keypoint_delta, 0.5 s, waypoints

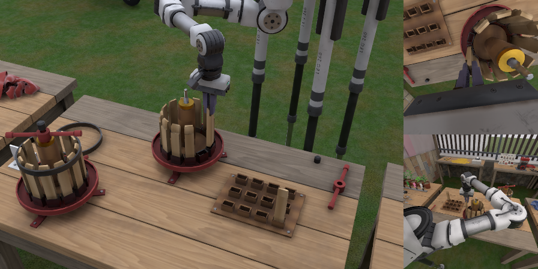R 20 787 1123, 0 100 -1, -92 0 39, 8. Base. Camera 1016, 0 62 78, 100 1 0

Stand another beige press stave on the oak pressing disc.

R500531500494500504508500497 B500500500
